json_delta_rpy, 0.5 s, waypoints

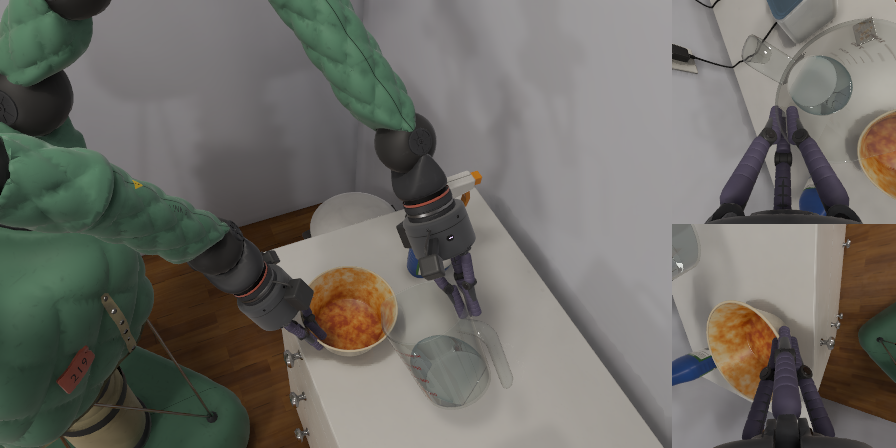R 474 151 53, 54 10 -83, -27 -92 -29, 7. L 676 217 188, 57 -32 -76, -69 -69 -22, 7. Camera 669 -228 880, -24 57 -78, 92 40 1

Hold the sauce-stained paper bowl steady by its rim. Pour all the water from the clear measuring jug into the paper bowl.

{"right": {"position": {"x": -0.1, "y": 0.2, "z": -0.6}, "rotation": {"roll": 0.2, "pitch": 0.1, "yaw": 0.2}, "grip": 0.00}, "left": {"position": {"x": -33.2, "y": 7.2, "z": -8.0}, "rotation": {"roll": -3.3, "pitch": -13.5, "yaw": -4.4}, "grip": 0.00}}
